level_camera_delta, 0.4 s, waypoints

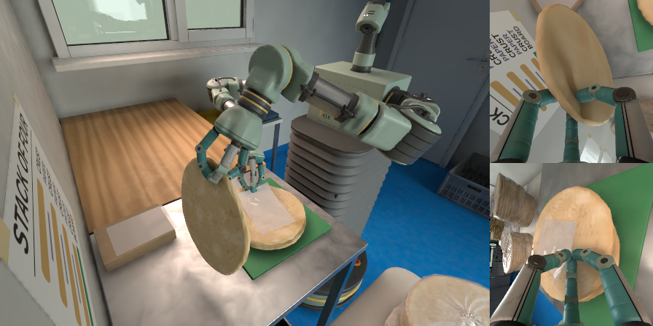R 38 513 625, 6 63 -77, -5 77 63, 2, tips 0 -9 147, 9 5 147, -7 4 147. L -60 294 384, -49 80 -35, 66 60 45, 2, tips 0 16 131, 5 -2 134, -5 -2 134. Base. Camera 583, 1 55 83, 100 -3 0

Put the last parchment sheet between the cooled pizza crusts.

R500499503501500500522t500489500i509505500m490505500 L500499500500500500510t500484490i477512476m524513475 B500500500
